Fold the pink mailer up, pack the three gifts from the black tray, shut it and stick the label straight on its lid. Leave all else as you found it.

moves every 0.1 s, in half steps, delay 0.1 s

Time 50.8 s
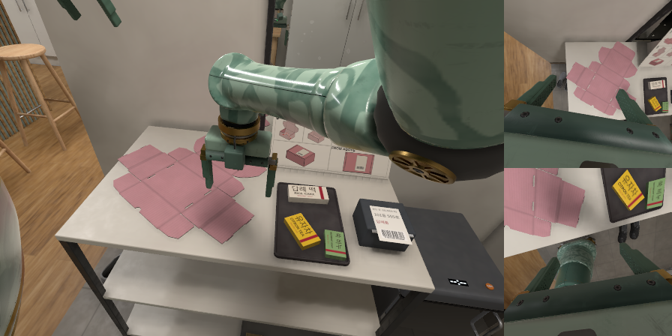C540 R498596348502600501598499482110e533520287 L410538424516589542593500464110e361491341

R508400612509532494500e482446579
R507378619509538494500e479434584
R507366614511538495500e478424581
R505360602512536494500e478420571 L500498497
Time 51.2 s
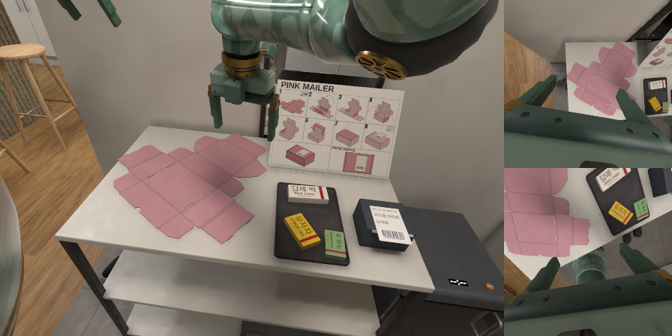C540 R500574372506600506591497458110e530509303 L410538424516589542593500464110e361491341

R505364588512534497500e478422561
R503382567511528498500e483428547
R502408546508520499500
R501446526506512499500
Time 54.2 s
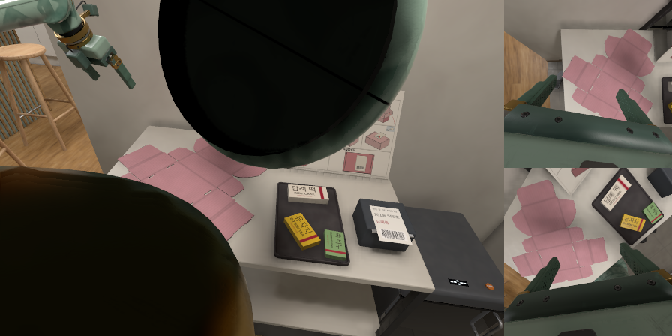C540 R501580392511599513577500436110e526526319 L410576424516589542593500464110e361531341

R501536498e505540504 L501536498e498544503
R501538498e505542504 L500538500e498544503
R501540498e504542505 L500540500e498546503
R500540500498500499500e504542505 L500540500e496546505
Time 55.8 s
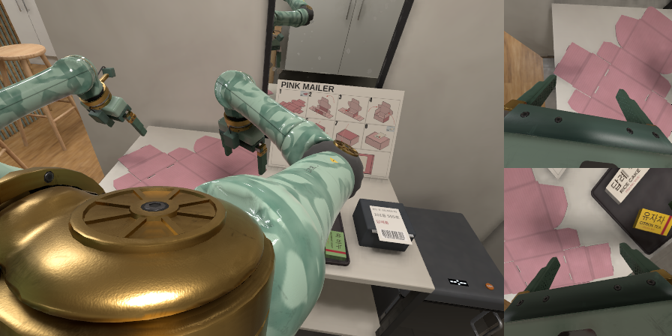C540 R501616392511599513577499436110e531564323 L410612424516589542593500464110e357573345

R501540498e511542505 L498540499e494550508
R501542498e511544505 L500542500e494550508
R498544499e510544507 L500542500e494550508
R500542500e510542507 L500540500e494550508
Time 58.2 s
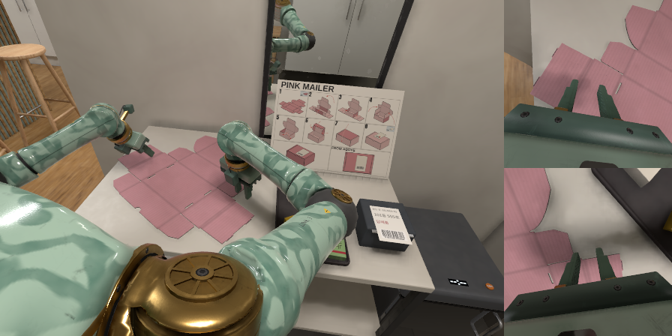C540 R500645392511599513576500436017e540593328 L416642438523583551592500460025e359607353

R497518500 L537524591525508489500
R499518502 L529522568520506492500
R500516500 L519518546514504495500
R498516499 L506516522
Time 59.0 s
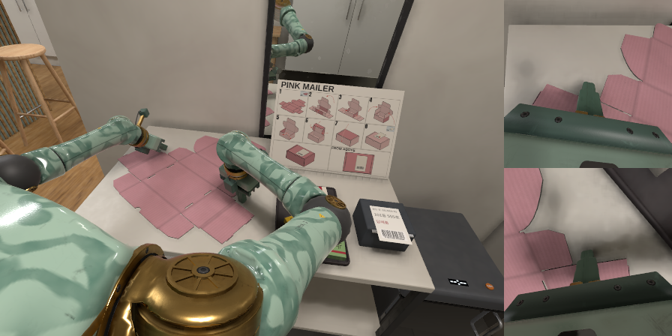C540 R500652392511599513577500436000e538596328 L423651457532571563589500455000e377602357

hold
hold
R496502495 L495504494
R491502491500498500500 L488504486
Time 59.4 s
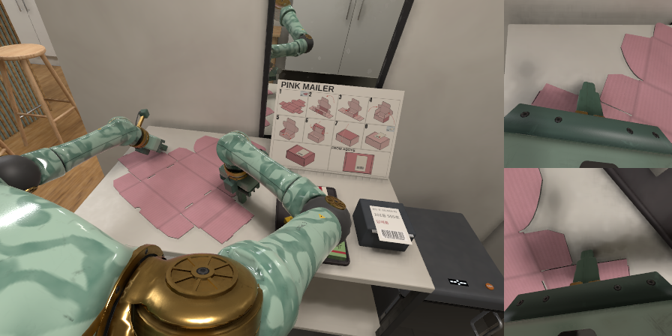C540 R500652392511599513576500436000e538597328 L423651457532571563589501455000e377602357

R489502487500494500500 L476504475493496503500
R489502487500490500500 L467504464488494506500
R491502489500488500500 L463506456484492508500
R493502493497486500500 L461506452481490509500
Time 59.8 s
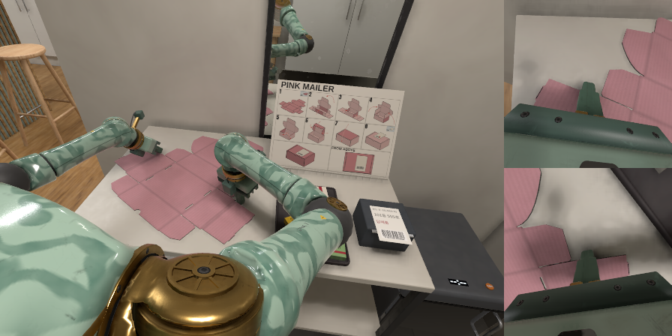C540 R499652391511598515580500439000e538597327 L419651452529574561590500457000e370606355

R495502494497482500500 L460506446479490509500
R493502493499480502500 L457506439479488509500e457510488
R494502491499480502500 L457506434477488511500e457510488
R494502491497480500500 L457506429475488511500
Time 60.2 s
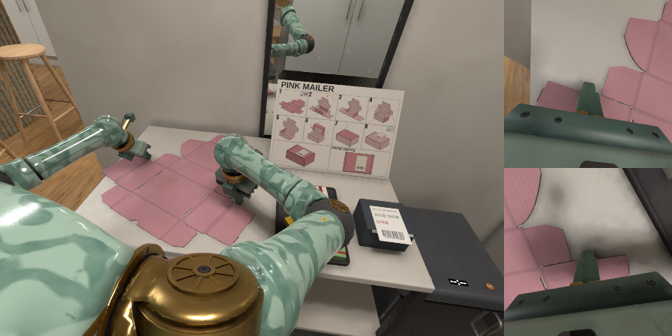C540 R498652390509598516587500450000e539597326 L411651441520583553593500464000e362609352

R494502491498480499500 L460506426473486510500
R494502491500478500500 L462506423474486508500
R495502489500478500500 L465506423475486507500
R497502490500478500500 L469506423475488507500
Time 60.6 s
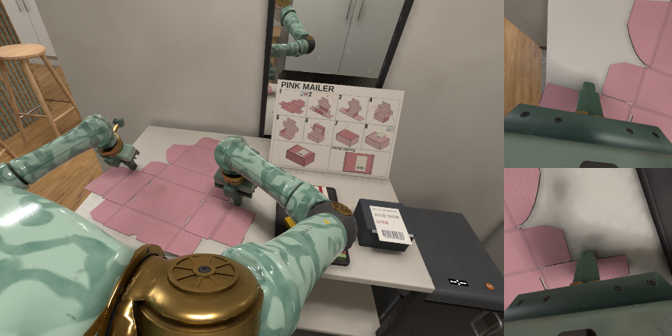C540 R497652389506598517593500464000e540598325 L403651425510591539596501473000e354612349

R497502490500480500500 L474506424476488505500
R497502490497482500500 L477506426476488505500
R497502490497482500500 L481506432479488505500
R497502493498484499500 L484506437482490504500
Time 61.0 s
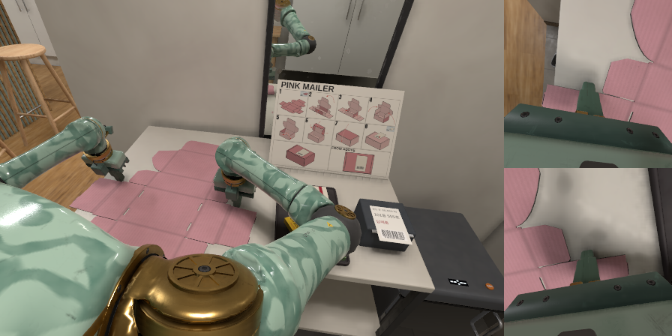C540 R496652388504598517598500478000e541598324 L399652411505596526598500482000e348614345

R497502493500486500500 L488506445486492502500
R500502493500488500500 L490504453489494502500
L492504470
R501502496 L496504485
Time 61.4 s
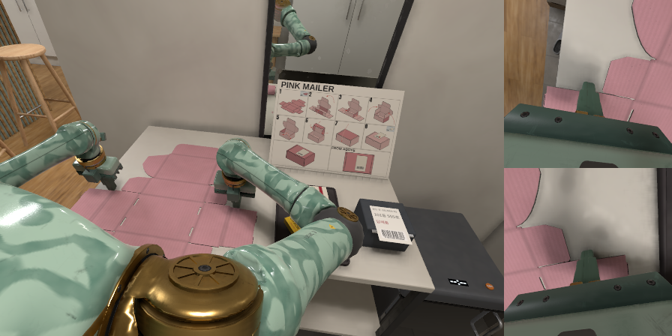C540 R496652387502598518599500488000e542599323 L396652401502598519599500487000e344614343

R500502497497500500500
hold
hold
R499502482 L498504479
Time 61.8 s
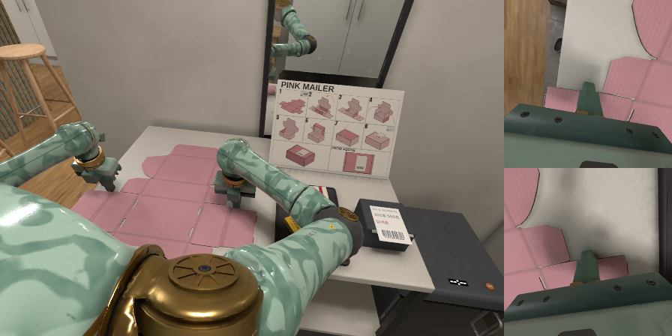C540 R496652387502598517599500488000e542599323 L396652400502598518599500487000e343614343

R497502463 L495504462
R495502449 L494502451497500500500
R494502446 L493502448
R495502456 L494502454
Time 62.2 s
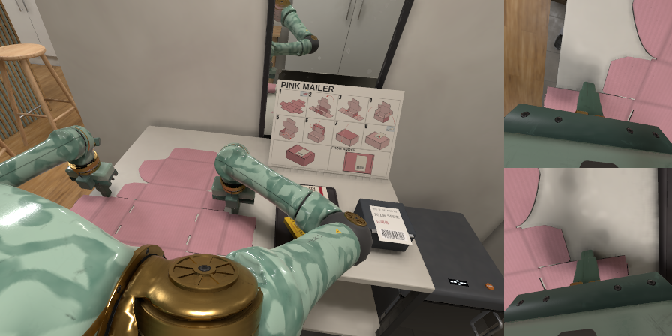C540 R495652379502598518599500488000e545598320 L396652393502598518599500488000e340614340

R496502465 L496502465
R496502478 L496502478
hold
hold
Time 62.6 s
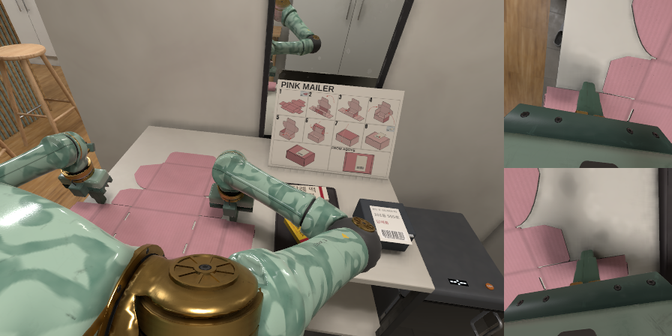C540 R494652374502598518599500488000e548598317 L395652387502598518599500488000e336614338

hold
R502480504 L489476509
R501462506498498499540 L480450518498500499540
R490464497501488496540 L482444529500500490540
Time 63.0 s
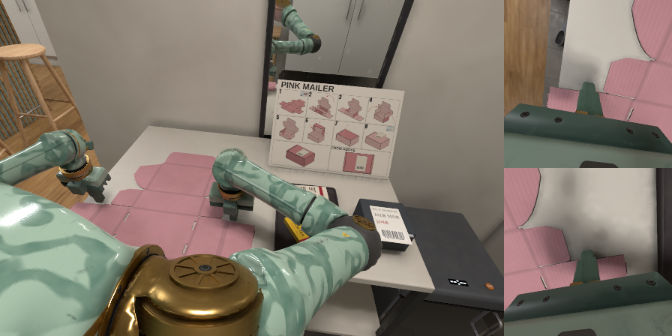C540 R494650374502598517599500488000e548598317 L393649388502598517599500488000e335613338

R471480479500474493540 L491456533498502479540
R446488458501454488540 L495464538495502462511
R426488442502434484540 L498468540494504446500e486516475
R412490431504420481500 L498474543494504436500e494528471
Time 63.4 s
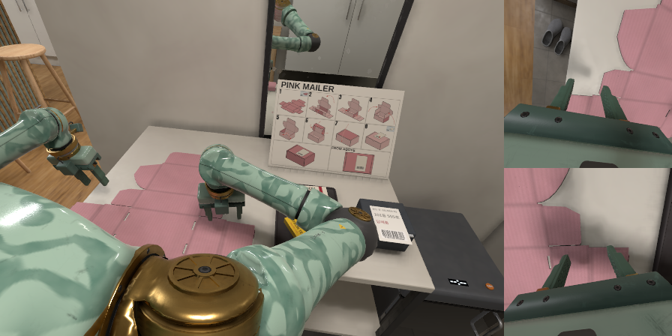C540 R486645368504598519599493514079e547596320 L392640395523596515597479487050e332609339

R404494425504410478500 L500476544495504432500e502528474
R402496427503406475500 L503478544495504435500e512526484
R410496437503406475500 L503482540498504442500
R426498452502414480500 L507484535501506451500
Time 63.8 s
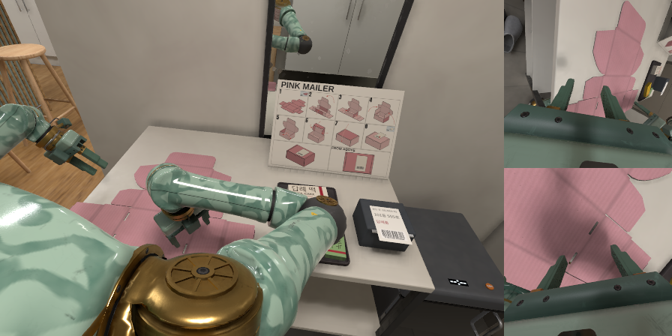C540 R466644353506597526567477571080e536598329 L392634405565575510576437485050e332614335

R442500468503424482500e449516522 L511484533505506459500
R463514486505440484500e465528504 L518486530507506463500
R479528495505454486500e476532492 L522488528507506463500
R491528499503474492500e491528489 L524488528507506463500
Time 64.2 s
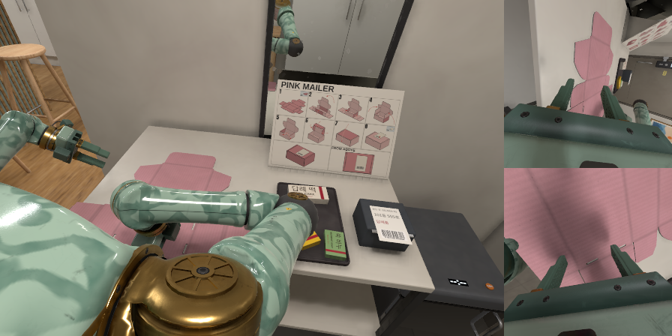C540 R455646348504595531519469593080e525601334 L394631412585551508552417480050e338617336

R496520499e497520490 L526490526507506466500
R500514500e500514490 L525490523507506470500
R500514500 L523492519504506474500
R501510498 L520492517502504480500
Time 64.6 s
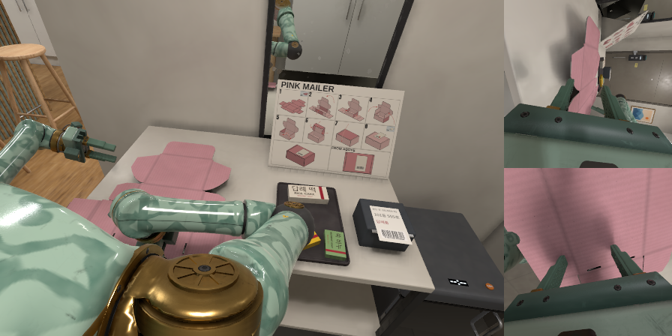C540 R454650348504595532511468594080e524606332 L399629417596528506529408473050e347618341

R501508498 L515494513503502485500
L507496507503502492500
hold
hold
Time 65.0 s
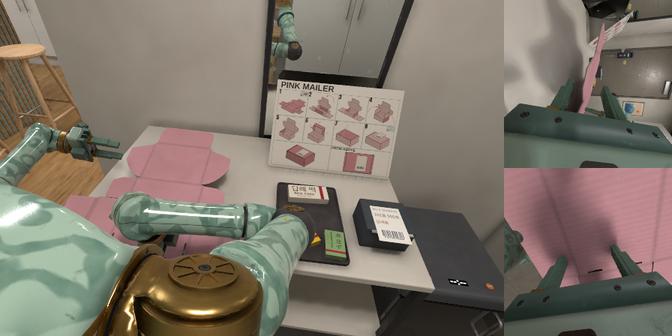C540 R454651348504595532512468594080e524607331 L402628420598519504519406471050e352615345

hold
L524500498501500498500
L548502495501500496500
L559504493
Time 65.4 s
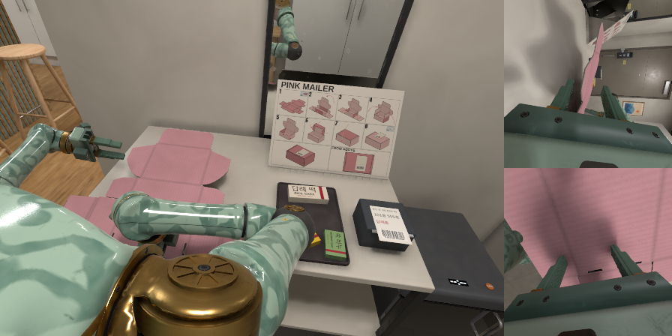C540 R454651348504595532512468594080e524607331 L405629420598518504519406471050e353616345

L558504495
L554506497
L550510496
L538510495
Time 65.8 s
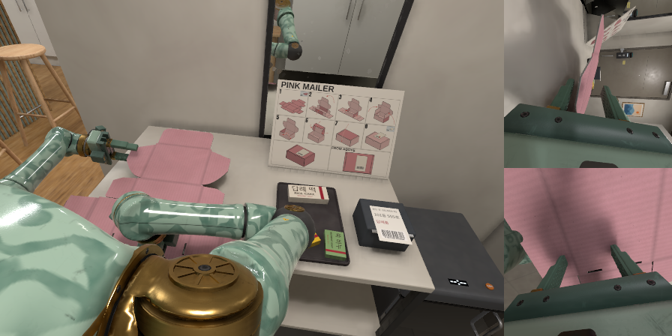C540 R455651348504595532512468594080e524607331 L417630419598517504518406471050e359618345

L525506496
L511502498
L503500500
hold
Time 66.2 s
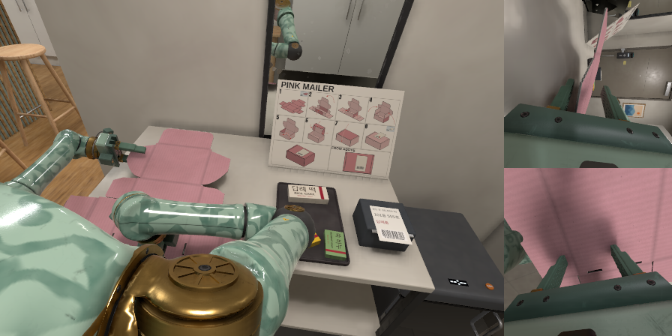C540 R455651348504595532512468594080e524607331 L422632419598517504518406471050e362619344

L500498500500500500460
L500498500500500500460
L501500498500500500460
L501500498500500500488
hold
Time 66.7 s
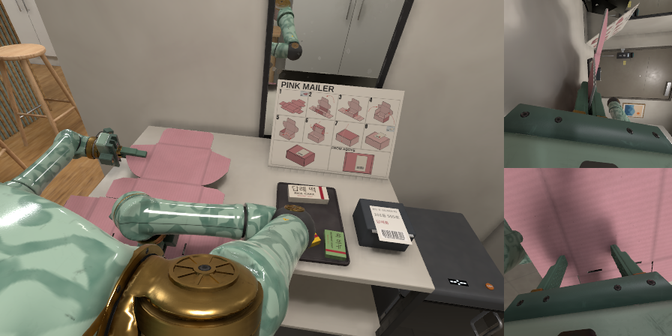C540 R455651347504595532512468594080e524607331 L422631419598517504518406471003e362619344

hold
L498500499502500501500
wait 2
R500480500 L500498500
R502460501500502500460
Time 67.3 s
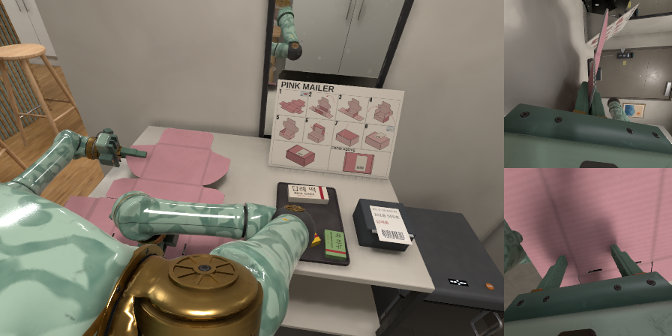C540 R455651347504595532512468594080e524607331 L422632419598517504518406471002e362620344

R508462503495512506460
R520476507488524516460
R536484511478544531460 L501500498
R545488516469558542462e579508439
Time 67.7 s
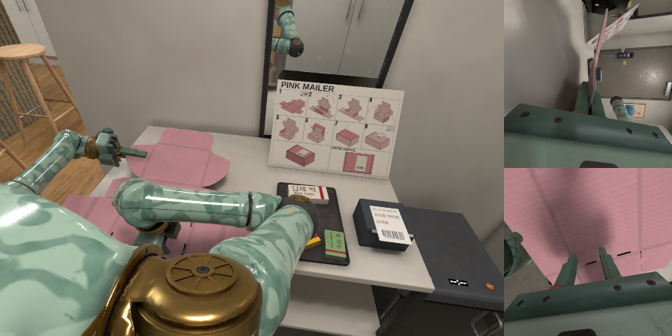C540 R457644348501596528522473594038e528602332 L422632419598517504518406470002e362619344

R545490516472556542500
R538494513476548537500
R535494510477544532500
R535496510478544531500
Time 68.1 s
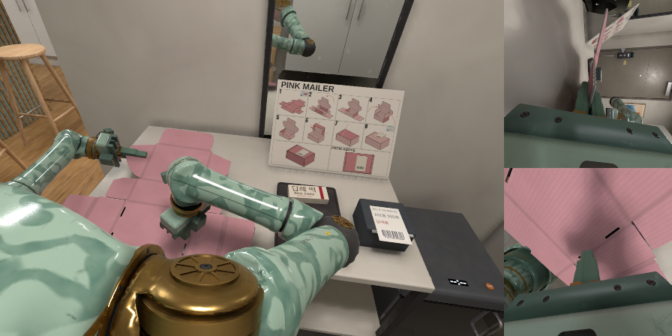C540 R466643352480597511560503580000e543603320 L422632419598517504518406470002e362619344

R535496510478544531500
R533496509478544531500
R531496508479542532500
R533498506478544534500
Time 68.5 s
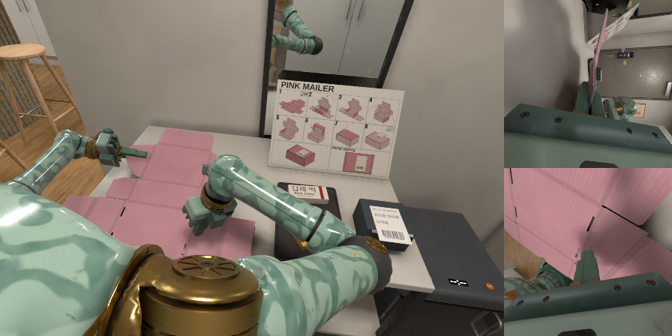C540 R473642354461592504579531553000e552602309 L422632419598517504518406470002e362619344

R538498505473552537500
R541500505469558542500
R538512503470552538500
R527526500473540530500
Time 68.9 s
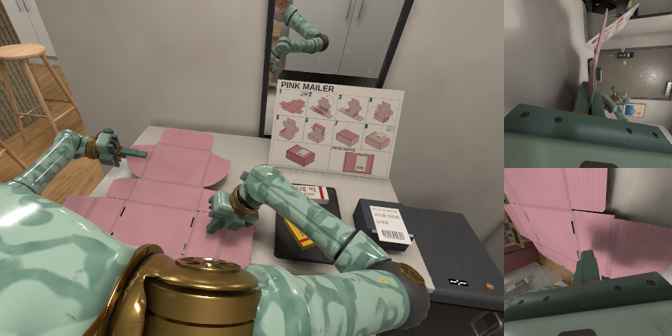C540 R481642355439579506579560514000e559600295 L422632419598517504518406470002e362619344

R514534498483522517500
R504532498 L498498499503500500500
R501528498 L498498496511500498500
R501524498 L499498494524500495500
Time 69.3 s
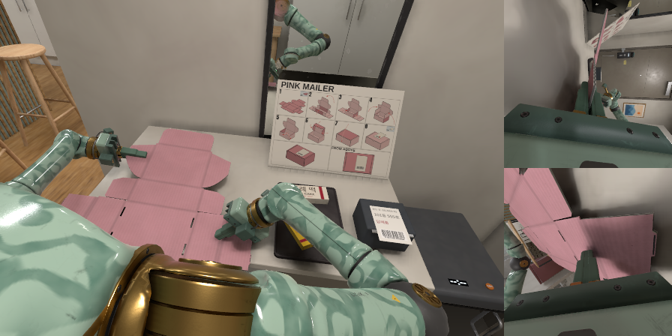C540 R485648355430571509570571491000e560601289 L422632418598517504518406470002e362619344

R502520497 L499498492537500493500
R502514497 L498494489547498490500
L497486480551500488500
L497474470551502488500
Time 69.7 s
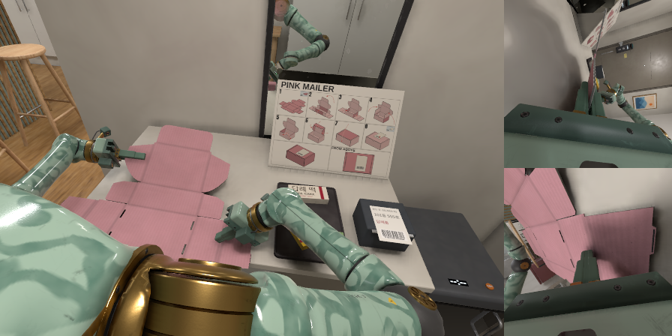C540 R485650356429570509569571491000e560602289 L421631416599513506514416448002e363623341

L495462459551502488500
L496452455551504488500
L497454456544504490500e508524469
L499462464533504492500
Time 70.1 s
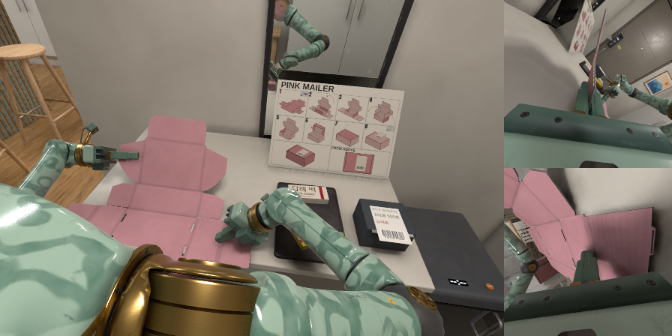C540 R485650356429570509569571491000e560602289 L420624409600502507507440420002e362630333

L500478480519502494500
hold
hold
hold
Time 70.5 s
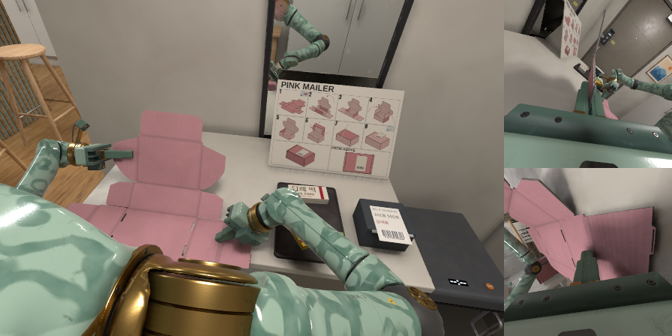C540 R485650356429570509569572491000e560602289 L420619404600499505504453412002e363632330

L498488472521502495500
R500510497 L493480441540504492500
L492476420553504492500
R500510497 L493478411557508492500e508530441
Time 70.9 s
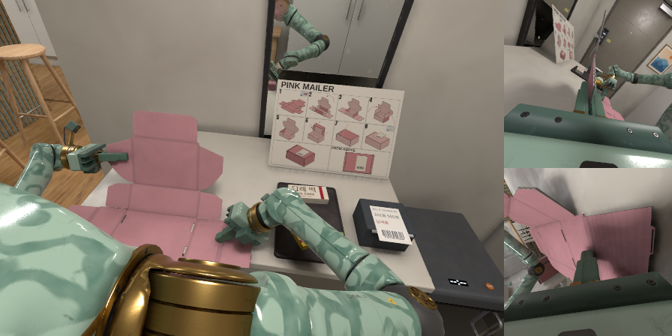C540 R485651355429570509570571491000e560602289 L418616396600494504502471404002e363634325

L494482409556510494500
L496490413550510496500
L497500419538510498500
L498510424530512500500
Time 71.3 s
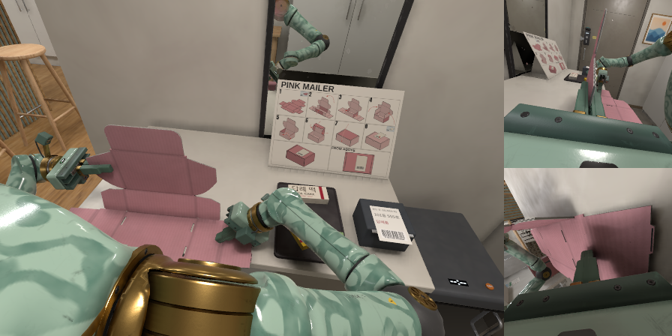C540 R485651355429570509570571491000e560602289 L416612378599489496498510401002e364640313

L498518434523512502500e494510461
L497524446516512502500
L500528463498508503500
L500532476480504503500
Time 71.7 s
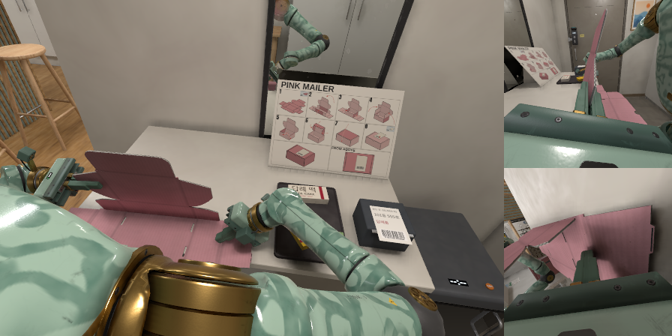C540 R485651355429570509570571491000e560602289 L415614365599490488491527404002e363642304

L502536484475502504500
L503538490479502505500
L502536494488500503500
L502532494
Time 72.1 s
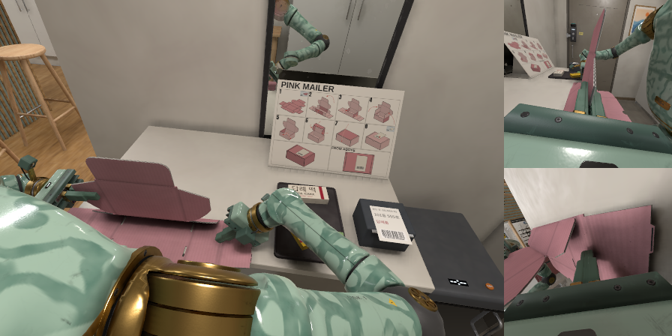C540 R485650355429570510570571491000e560602289 L415618361599490488489514402002e360643299

L504532495
L504532498
L504530501
hold
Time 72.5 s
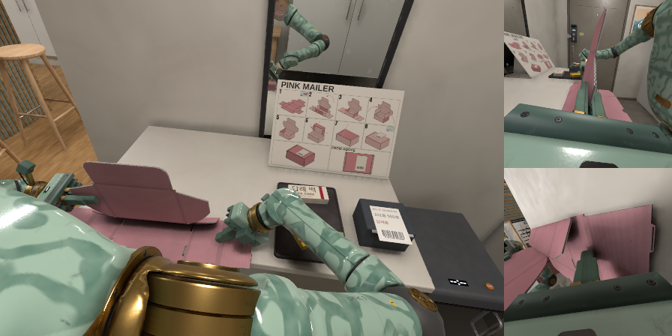C540 R485650355429570510570571491000e560602289 L414620360599489489491515402003e361643296

hold
L505522504
L506512509
L507500517498500503500
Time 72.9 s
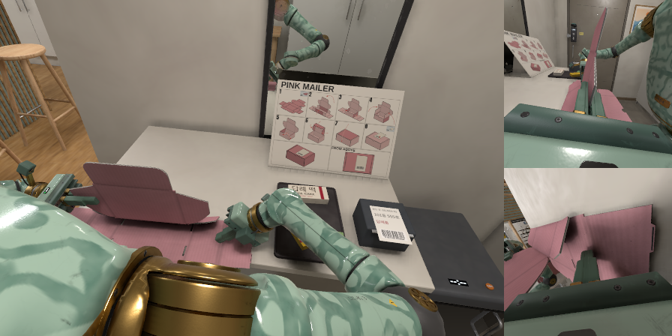C540 R485650355429570510570571491000e560602289 L415620360599489489490515402002e360643296

L507486527503500502500e509498529
L506476536506500499500e513496539
L507478545494500501500
L509486556479498502500
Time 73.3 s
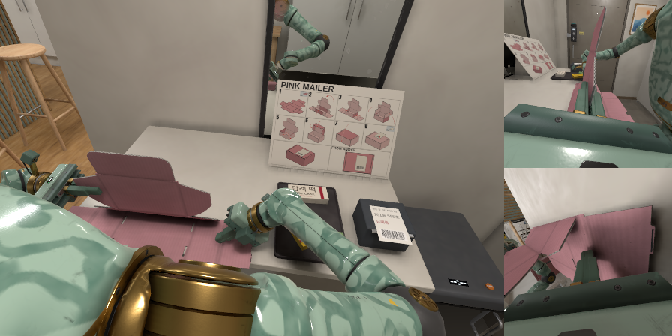C540 R485651355429570510570571491000e560602288 L415615365599490487489516402002e361643302

L509492566466498503500
L512498575458498504500
L512502578454498506500
L512506575451498506500e503478554
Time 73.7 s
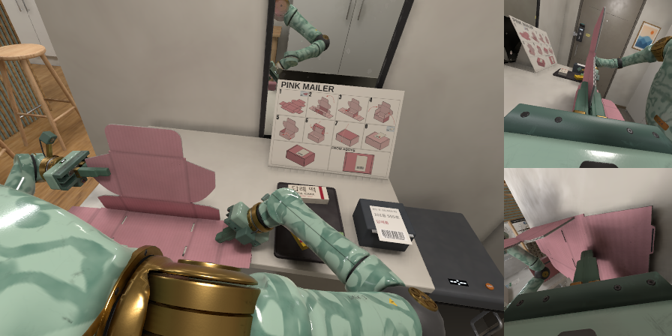C540 R485650355429570510570571491000e560602288 L417612379599490490489489401002e359639314

L512512568453498508500
L511514560456498505540
L507512535472498504540
L505506514489498502534
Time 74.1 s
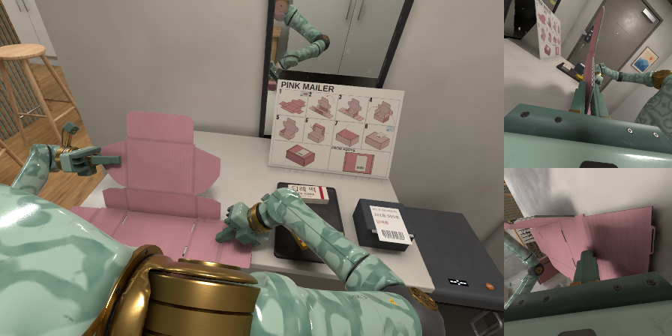C540 R485651355429570509570571491000e560602288 L418614392599490493490458410026e359634324

hold
hold
hold
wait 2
L458500504
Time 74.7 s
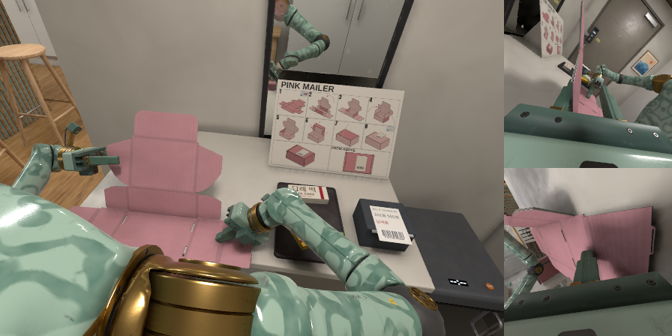C540 R485651355429570509570571491000e560602288 L419615393599491494491456410044e359634325

L418500505
L405500505
R498506499 L418500500497500500460
R493490500501498491500 L445504477488498506460e456498473
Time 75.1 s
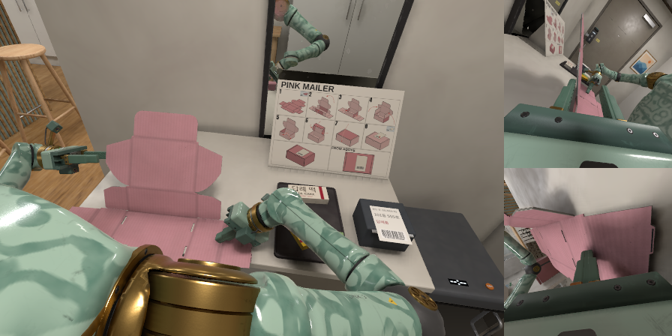C540 R485650355429570509570571491000e560602288 L403614393599491495491456411044e350632325

R486470502503498482500 L466508448477496515470e455510443
R478454504505498476500 L475514415461492523500e438512408
R471452506504498471540 L475520391446488530500e420500385
R463470507502498467540 L479526383440488531500e418486381
